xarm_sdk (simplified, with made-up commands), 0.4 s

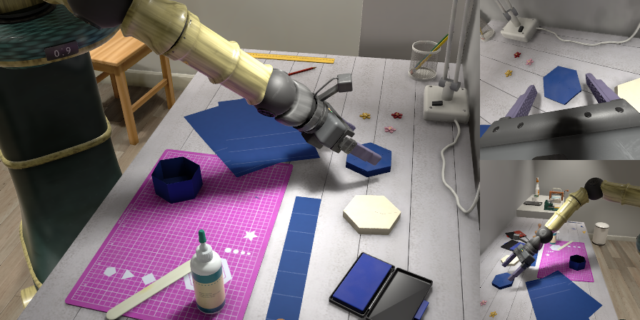R 549 477 726, 17 75 -64, 98 -22 0, 96. Camera 1182 -91 1311, -72 36 -59, 48 88 -6
arm.set_servo_cartesian([548.8, 477.2, 726.0, 179.7, -50.1, 77.6])
arm.set_gripper_position(742)

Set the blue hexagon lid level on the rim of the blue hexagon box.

arm.set_servo_cartesian([551.2, 495.8, 700.1, 179.7, -50.1, 77.1])
